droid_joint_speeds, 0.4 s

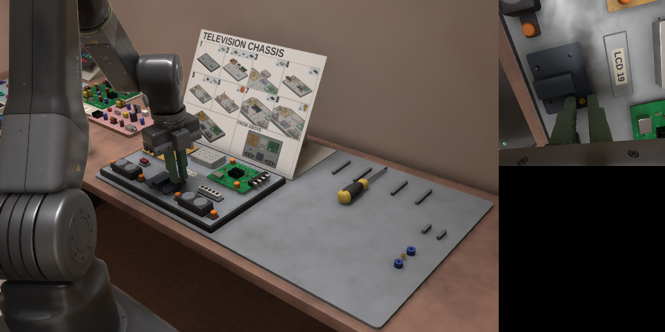R joints -36 41 99 0 40 -45, 450 206 755, 0 0 -100, 99 -14 0, 12. Torso joints 351. Base. Camera -167 -620 1355, 61 61 -50, 68 -73 -7

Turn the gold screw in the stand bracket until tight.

[0.00, 0.02, 0.00, 0.00, -0.03, 0.00, 0.89, 0.000, 0.000, 0.000, 0.000]
